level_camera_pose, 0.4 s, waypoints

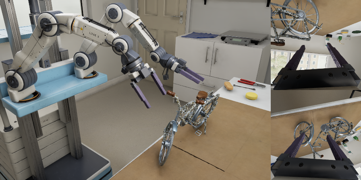R 73 404 802, 51 85 -16, 72 -32 62, 80. L 295 409 997, 77 37 -53, 48 22 85, 80. Camera 623, -1 42 91, 100 2 0
R518601450551585484572468562080 L574602499577537447548522585080

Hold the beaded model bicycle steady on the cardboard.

R530611463560579488568457559080 L566614494571522433557539572080
